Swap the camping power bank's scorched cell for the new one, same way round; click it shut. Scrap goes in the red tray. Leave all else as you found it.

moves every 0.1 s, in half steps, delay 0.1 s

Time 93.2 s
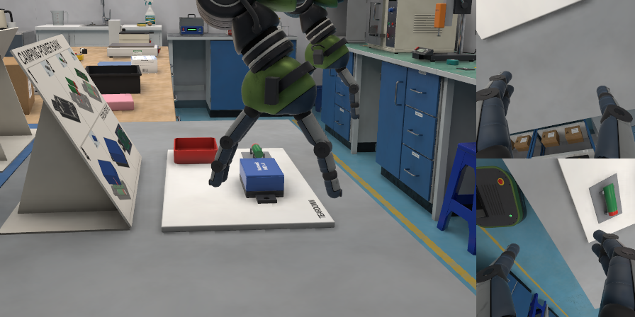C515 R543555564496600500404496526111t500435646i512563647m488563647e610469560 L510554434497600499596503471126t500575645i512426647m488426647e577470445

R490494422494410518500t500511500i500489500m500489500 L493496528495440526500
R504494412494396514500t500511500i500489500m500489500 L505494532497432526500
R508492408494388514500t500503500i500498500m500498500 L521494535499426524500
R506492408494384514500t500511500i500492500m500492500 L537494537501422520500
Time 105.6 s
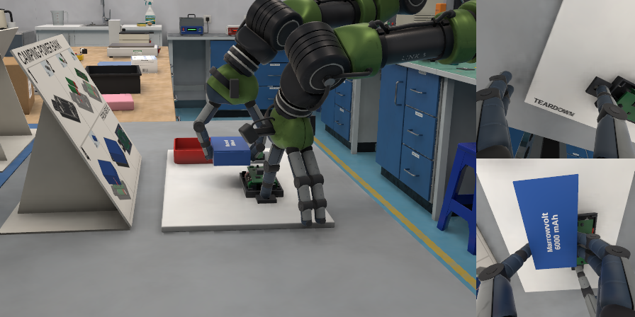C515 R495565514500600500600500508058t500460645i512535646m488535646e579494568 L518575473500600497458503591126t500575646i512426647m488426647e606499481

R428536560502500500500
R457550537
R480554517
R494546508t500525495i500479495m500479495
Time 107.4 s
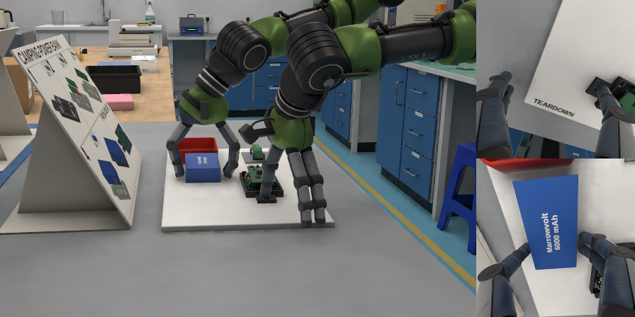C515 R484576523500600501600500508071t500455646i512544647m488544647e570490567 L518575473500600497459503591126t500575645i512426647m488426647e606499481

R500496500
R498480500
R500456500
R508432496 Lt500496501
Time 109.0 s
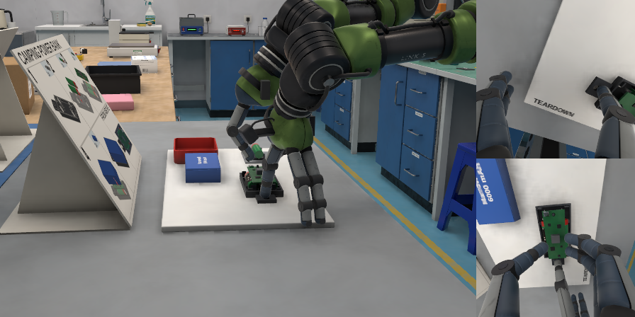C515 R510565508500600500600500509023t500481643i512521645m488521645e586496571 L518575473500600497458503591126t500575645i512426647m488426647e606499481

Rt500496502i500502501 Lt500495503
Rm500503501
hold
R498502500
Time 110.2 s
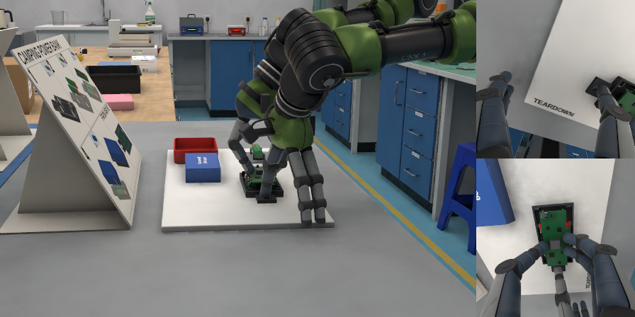C515 R509570508500600500600500509022t500481646i512520647m488520647e585495569 L518575473500600497458503591126t500575646i512426647m488426647e606499481

Rt500501500m500499500
Rt500506497i500495498m500495498 Lt500495502
Rt500512495i500490497m500490497
Rt500516493i500487495m500487495
hold
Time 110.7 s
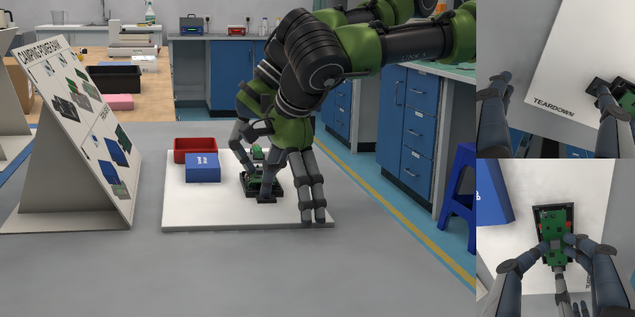C515 R509570508500600500600500509021t500482646i512520647m488520647e585495569 L518575473500600497458503591126t500575646i512426647m488426647e606499481

hold
R502496502
R500484502 Lt500495501
R486472498
R468464491
R437472480
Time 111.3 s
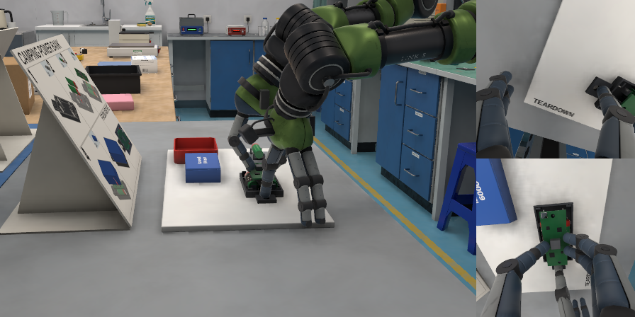C515 R509568508500600500600500509021t500482646i512520647m488520647e586496570 L518575473500600497458503591126t500575645i512426647m488426647e606499481

R409486470
R395506465 Lt500495503
R397524465
R427544476 Lt500494503
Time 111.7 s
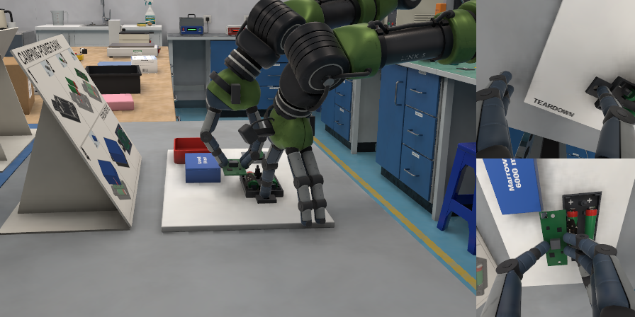C515 R495566503500600500600500509021t500482646i512520647m488520647e576491562 L518575473501600496458503591126t500575645i512426647m488426647e606499481

R458554489 Lt500494503
R484552498
R496540500i500487496
R500524502t500511496i500491497m500491497
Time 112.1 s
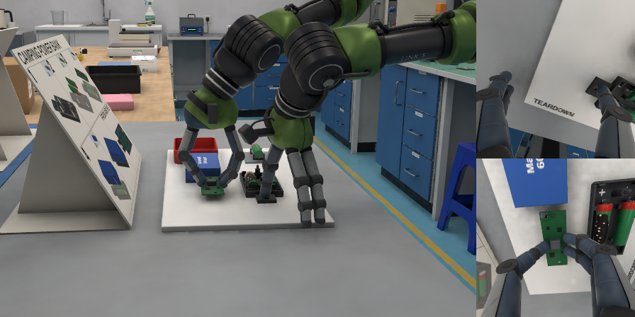C515 R488574501501600500600499509021t500482646i512520647m488520647e565483554 L518575473500600497459503591126t500575645i512426647m488426647e606499481

R500512502t500501499i500498499m500498499
Rt500495500i500503500m500503500
Rt500494500m500504500
Rt500494500i500504500
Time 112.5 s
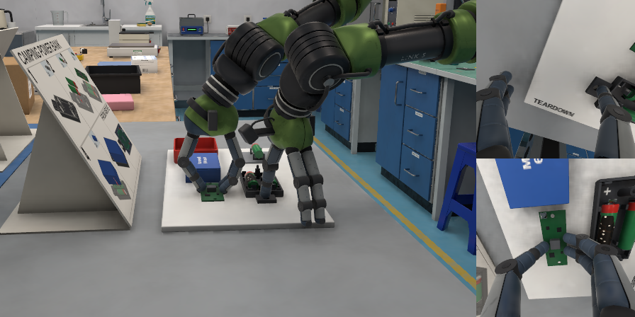C515 R488576501500600500600500509023t500480645i512521647m488520647e564482553 L518575473500600497459503591126t500575646i512426647m488426647e606499481

Ri500502500
Rt500499500
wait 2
R500482500
R500462502t500504500i500496500m500495500
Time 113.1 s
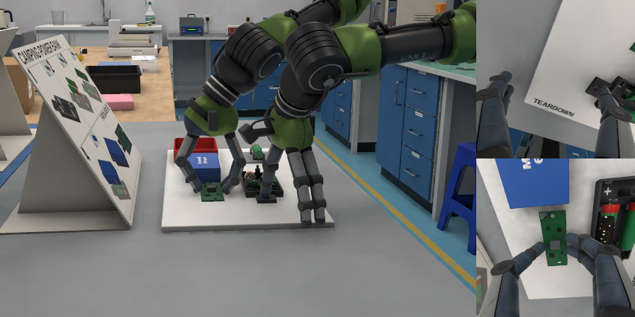C515 R488576501500600500600500509030t500476645i512523647m488523647e564482553 L518575473500600497459503591126t500575646i512426647m488426647e606499481

R508446506500500492500t500503499i500498499m500497499
R522444513502500484500t500507498i500494498m500494498
R542456519503500468500t500501500i500499500m500499500
R559474528505500454500t500505499i500496499m500496499
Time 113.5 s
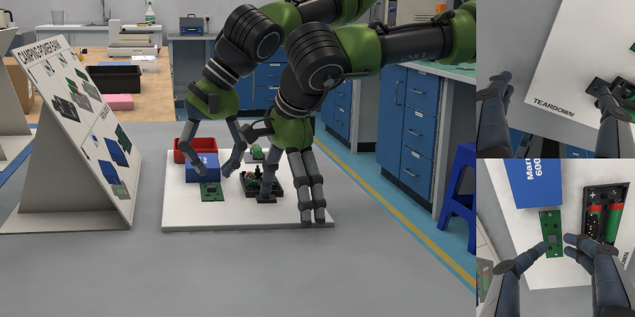C515 R490568501505600501600495509021t500481644i512519645m488519646e566485556 L518575473500600497459503591126t500575646i512426647m488426647e606499481

R567486532503500446500t500499501i500500501m500500501
R567494530503500446500t500503500i500498500m500498500
R553502523503500456500t500498501i500501501m500501501
R538508517503500470500
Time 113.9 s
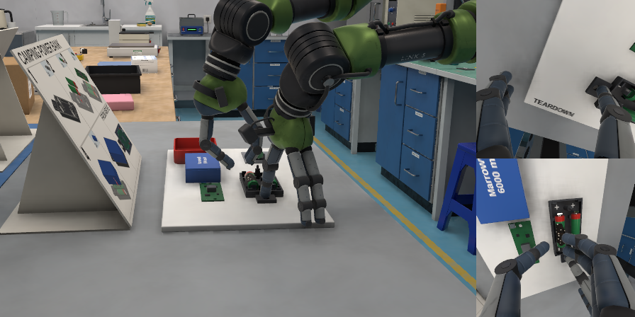C515 R501566506531595503595469508018t500482645i512518646m488518646e566485558 L518575473500600497459503591126t500575646i512426647m488426647e606499481

R522516511
R510520506
R504516504500500496500 Lt500494502
hold
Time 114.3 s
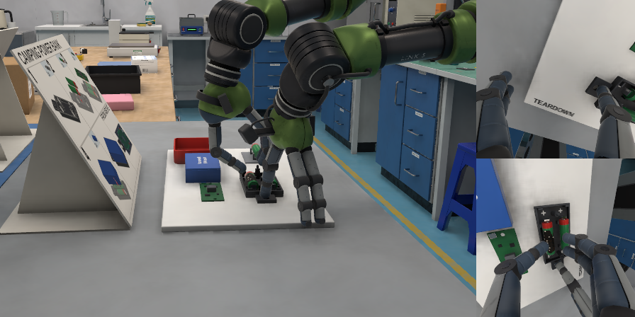C515 R505568508540592504591460508021t500480645i512519646m488518647e564484557 L518575473500600497459503591126t500575646i512426647m488426647e606499481

hold
hold
hold
R500512500
R502520500
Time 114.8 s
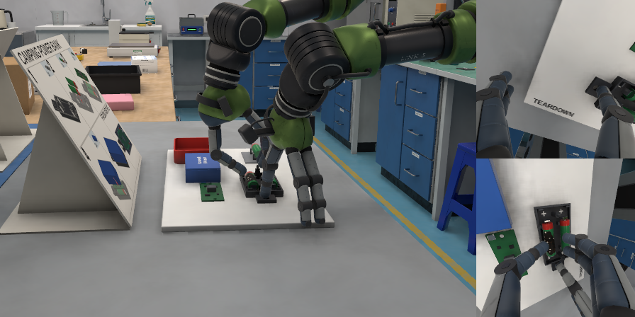C515 R505569508541591504591459508021t500480645i512519646m488518647e563484557 L518575474500600497459503591126t500575645i512426647m488426647e606499481

R502522500
R504518500 Lt500494503
R508512502
R514506504
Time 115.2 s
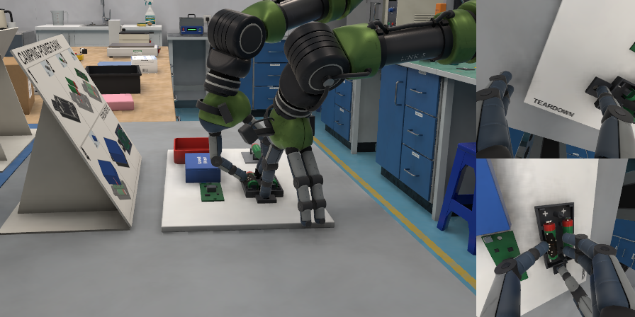C515 R505572507541591503591459508020t500481645i512519646m488518647e562483556 L518575474500600497459503591126t500575645i512426647m488426647e606499481

R518502504
R514496504
R512494504t500500501
R512492504
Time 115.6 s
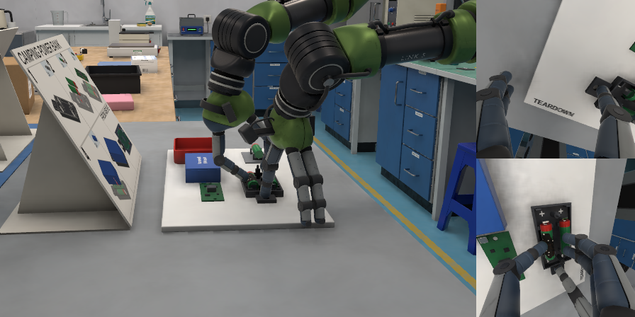C515 R506571508540592503591460508023t500478646i512519646m488518647e564484557 L518575474500600497459503591126t500575646i512426647m488426647e606499481

R510492504t500503500
R510492502t500504499
R512492502t500505499
R514490502t500506499
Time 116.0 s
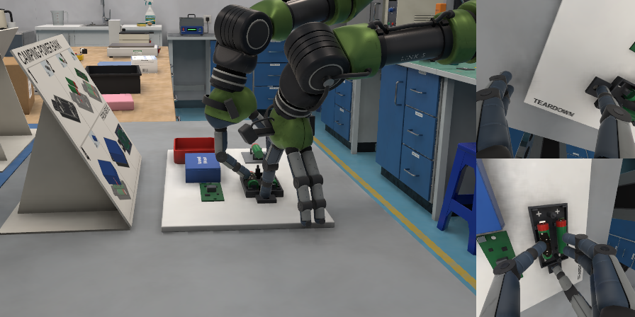C515 R507570508540592503591460508025t500477647i512519646m488518647e565485558 L518575474500600497459503591126t500575646i512426647m488426647e606499481

R518492504t500507498
R522494505 Lt500495502
R524498505t500508498
R526502505
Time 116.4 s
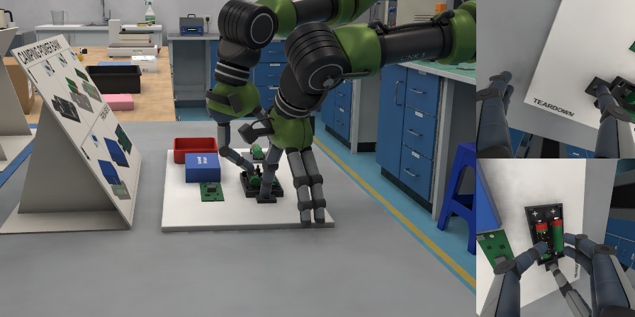C515 R509567508539592503591460508020t500481645i512519646m488518647e568487559 L518575474500600497459503591126t500575646i512426647m488426647e606499481

R520500505
R512496504t500499501
R504490502t500497501
R498486500t500496501
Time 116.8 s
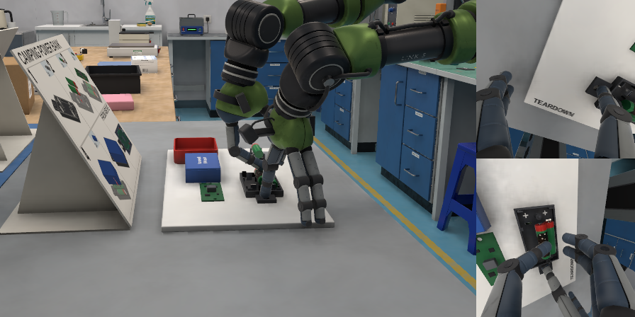C515 R512567508540591504591459508017t500485645i512519646m488518647e570488561 L518575473500600497458503591126t500575645i512426647m488426647e606499481

R484490500
R472498499
R472512499
R480520499t500499500
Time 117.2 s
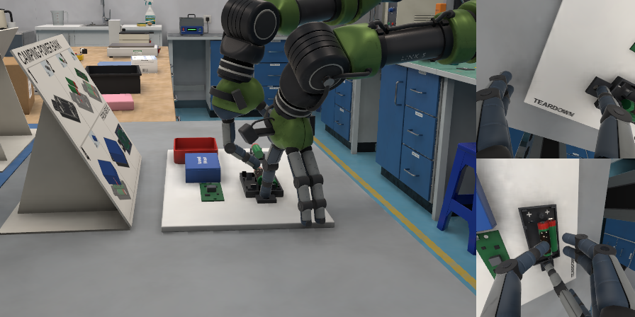C515 R510566508541591504591459508020t500481645i512519646m488518647e569488560 L518575473500600497458503591126t500575645i512426647m488426647e606499481

R490520502
hold
R500506502
hold
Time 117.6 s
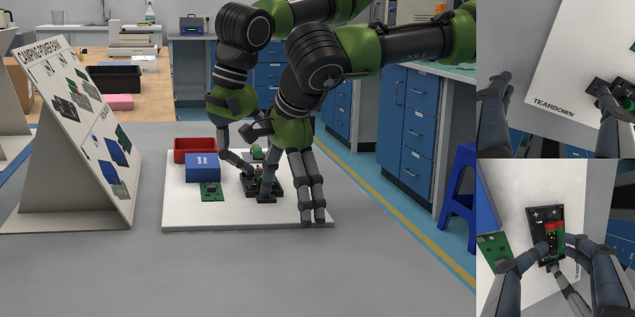C515 R508569508541591504591459508021t500481645i512519646m488518647e566486559 L518575473500600497459503591126t500575646i512426647m488426647e606499481

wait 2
R502512500
R502520502
R504526502500502500500
R504524502
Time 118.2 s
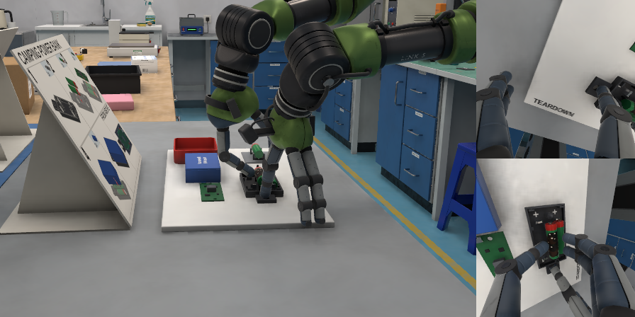C515 R508570508541591504591459508021t500481645i512519646m488518647e566486558 L518575473500600497459503591126t500575646i512426647m488426647e606499481

R504516500
R502510500t500504500i500496500m500496500
R500506500t500501500i500495500m500495500
R500506502i500498500m500499500
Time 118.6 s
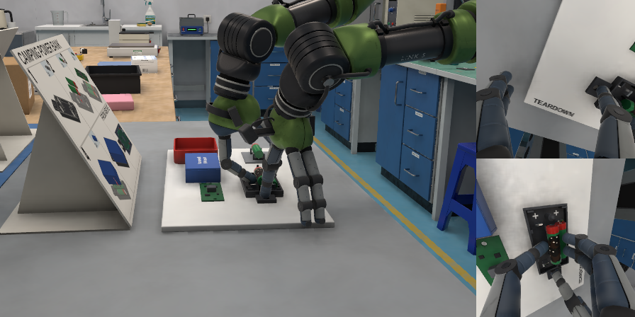C515 R509573508541591503591459507020t500481646i512518647m488518647e566485558 L518575473500600497459503591126t500575646i512426647m488426647e606499481

Rt500503499i500498499m500497499
Rt500506498i500496498m500495498
Rm500495498
hold
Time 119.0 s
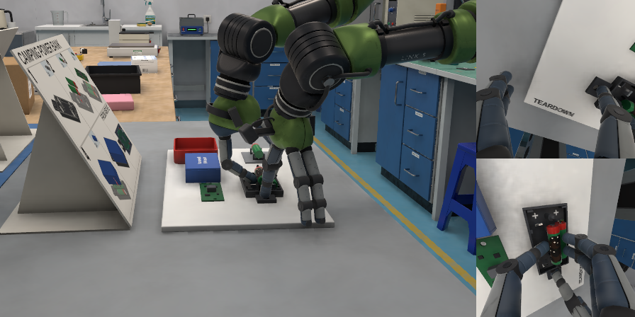C515 R509573508541591503591459507019t500483645i512518647m488518647e565485558 L518575474500600497458503591126t500575645i512426647m488426647e606499481

hold
hold
R500492502
R500476504
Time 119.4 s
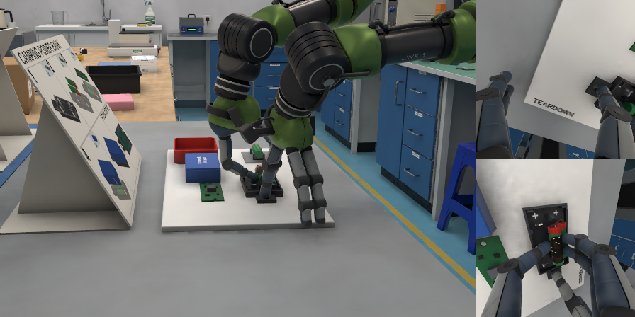C515 R509573508541591503591459507016t500485644i512518646m488518646e565485558 L518575474500600497458503591126t500575645i512426647m488426647e606499481

R494452510500500502500t500503499i500496499m500495499
R487436522500500506500t500504499i500496499
R469446553500500512500t500505498i500495499m500495499
R452466583498500518500t500507498m500494499
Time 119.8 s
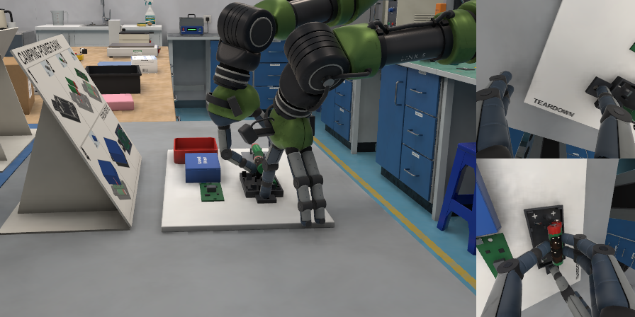C515 R508567509540592503591460507014t500485645i512516646m488516646e568487560 L518575473500600497459503591126t500575645i512426647m488426647e606499481

R437486606497500524500t500508497i500494498m500493498
R431496618497500526500t500508497i500493498 Lt500494502
R429498622499500528500t500509497i500492498m500491497
R429498622499500528500t500510496i500492497
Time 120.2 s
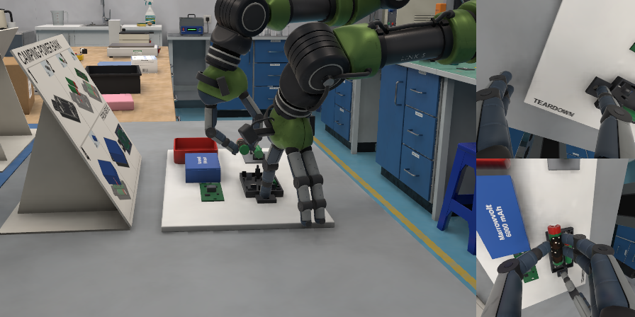C515 R500563523529596502595471508013t500485644i512516646m488516647e572491569 L518575474500600497458503591126t500575645i512426647m488426647e606499481

R429498622499500528500
R429500622499500528500t500511496i500491497m500490497
R429500620499500528500
R433504612499500528500
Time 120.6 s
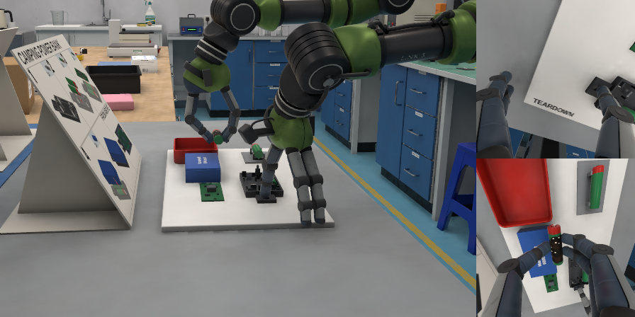C515 R488563543514599501599486508013t500486644i512516646m488516647e576494577 L518575474500600497458503591126t500575645i512426647m488426647e606499481

R448514589499500522500
R464526561500500516500
R481524534 Lt500495503
hold
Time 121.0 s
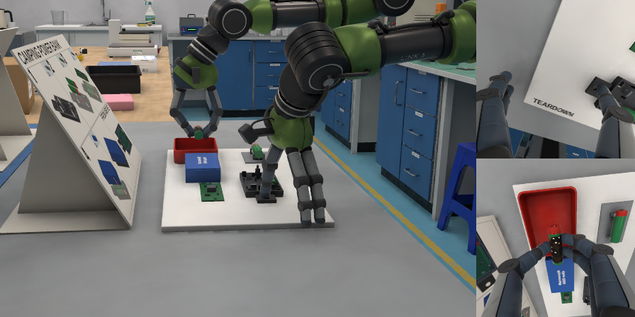C515 R478565558502600500600498508013t500486644i512516646m488516647e577495581 L518575474500600497458503591126t500575645i512426647m488426647e606499481

hold
hold
hold
hold
hold
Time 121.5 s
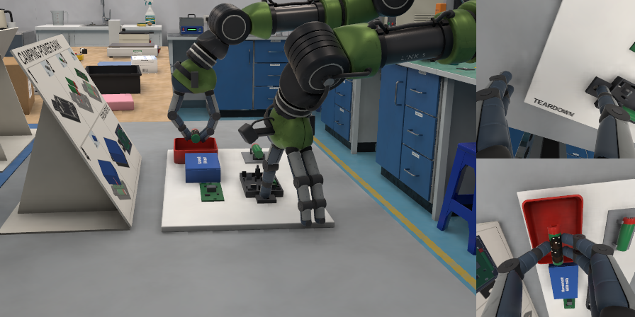C515 R477567560500600500600500508013t500486644i512516646m488516647e577495582 L518575474500600497458503591126t500575646i512426647m488426647e606499481

Lt500495502
R500500498
hold
Lt500495501
R500500500
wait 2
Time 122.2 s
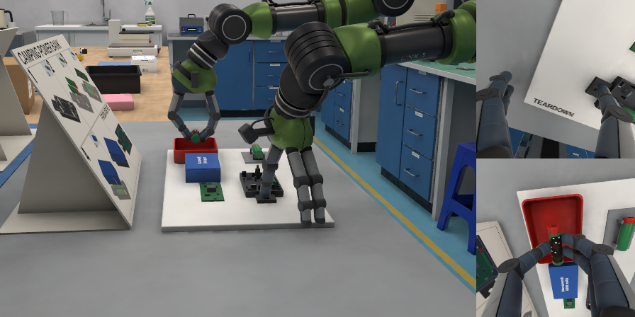C515 R477567559500600500600500508013t500486644i512516646m488516647e577495582 L518575474500600497458503591126t500575645i512426647m488426647e606499481

hold
R498514500 Lt500495503
R496530498
R496540498
R496540498
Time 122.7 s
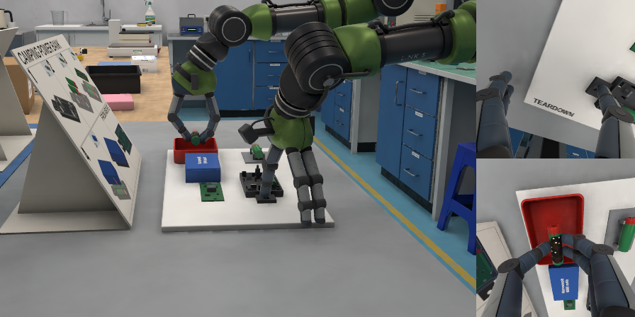C515 R477569559500600500600500508013t500486644i512516646m488516647e576495582 L518575474500600497458503591126t500575645i512426647m488426647e606499481

R498534498
R498528500t500508497i500493498m500492497
R498518500t500503499i500498499m500497499
Rt500499500i500501500m500501500
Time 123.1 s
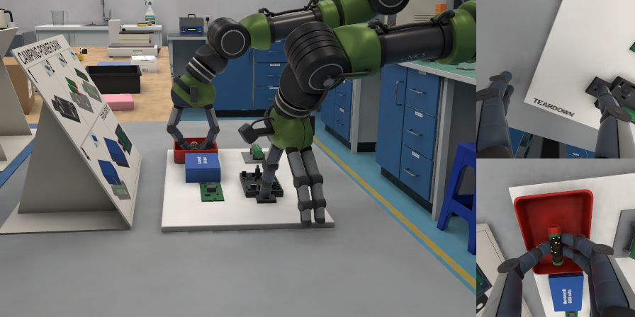C515 R477574559500600500600500508013t500486644i512516646m488516647e574494581 L518575474500600497458503591126t500575646i512426647m488426647e606499481

Rt500498500i500502500m500502500
Rt500497500i500503500m500503500
hold
Rm500504501
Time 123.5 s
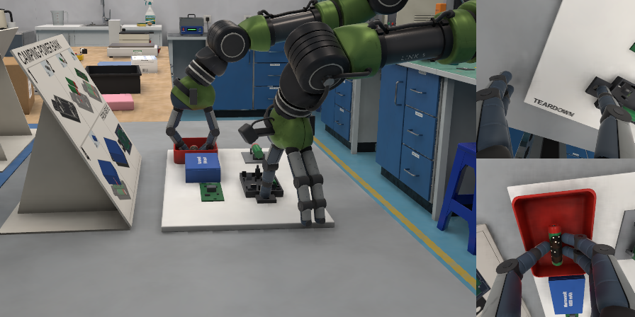C515 R477575559500600500600500508017t500483645i512518646m488517646e574494581 L518575474500600497458503591126t500575646i512426647m488426647e606499481

Rt500498500i500502500
Ri500502500m500504501
Rt500497500m500504501
Rm500504501 Lt500494502
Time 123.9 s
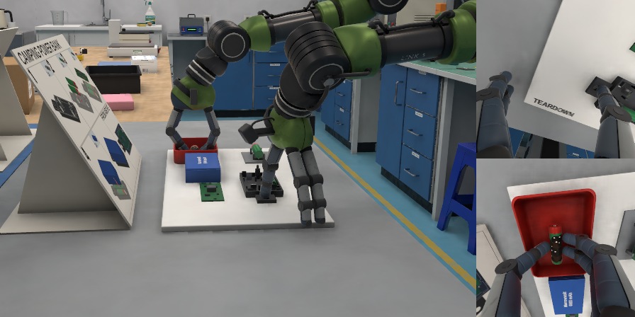C515 R477575559500600500600500508018t500483644i512519646m488518646e574494581 L518575474500600497458503591126t500575646i512426647m488426647e606499481

Rm500504501
Rt500497501m500504501
Rm500504501
hold
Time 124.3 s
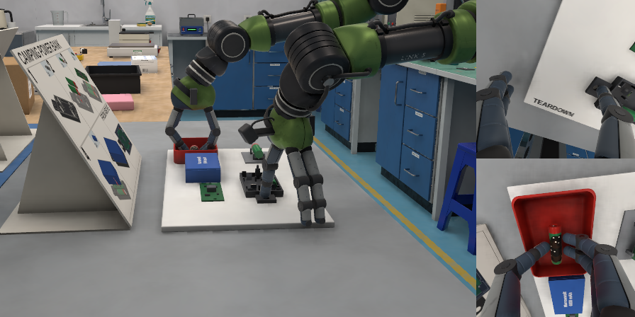C515 R477575559500600500600500508020t500483644i512519646m488519647e574494581 L518575474500600497458503591126t500575645i512426647m488426647e606499481

R500500500t500497501
R500482500
R502460500m500504501
R518438500
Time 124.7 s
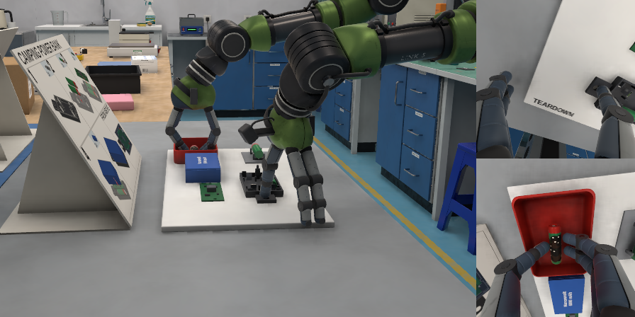C515 R477575559500600500600500508022t500481644i512520646m488520647e574494581 L518575474500600497458503591126t500575645i512426647m488426647e606499481

R540430503m500500499
R576446504m500498499 Lt500495503
R604468505
R626488507t500499501
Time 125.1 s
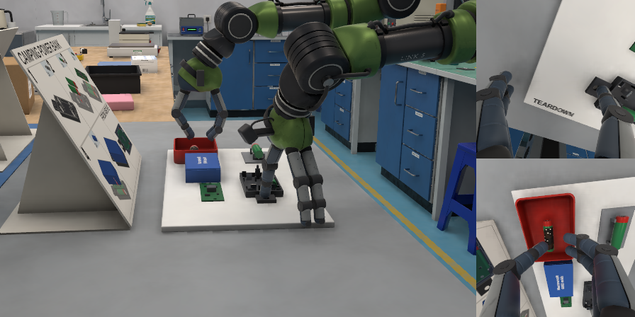C515 R482565559499600500600501508024t500480645i512520646m488522647e582496583 L518575474500600497459503591126t500575645i512426647m488426647e606499481

R630498507500498498500
R618504507
R598508507
R568518504
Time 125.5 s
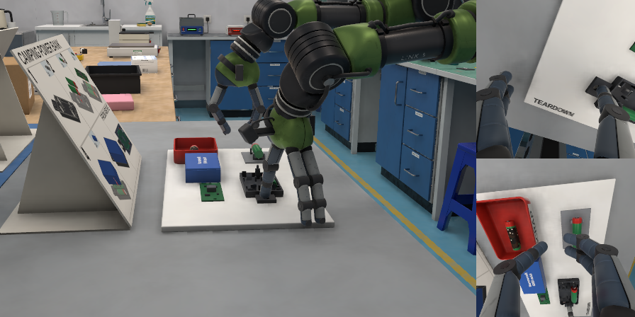C515 R502563560499600500600500508025t500479646i512520646m488521647e601499588 L518575474500600497458503591126t500575646i512426647m488426647e606499481

R540526501 Lt500494502
R518524500
hold
hold
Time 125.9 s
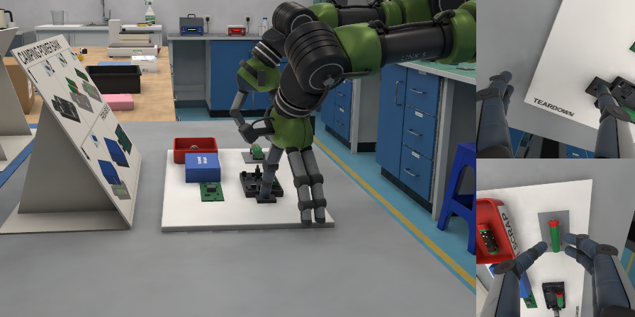C515 R510566560500600500600500509025t500479646i512520646m488521647e608499590 L518575474500600496458503591126t500575646i512426647m488426647e606499481

hold
hold
hold
R498518500
R496532498
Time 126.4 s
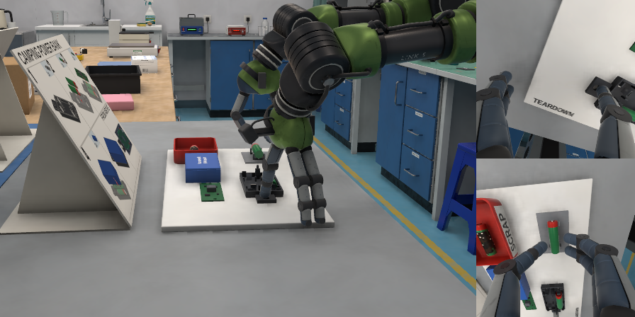C515 R511567560500600500600500509025t500479646i512520646m488521647e608499590 L518575474500600497458503591126t500575646i512426647m488426647e606499481

R496540498
R496538498t500505500i500497500m500496500
R498528500t500506500i500496500m500495500
R498518500t500506500i500496500m500495500 Lt500495502
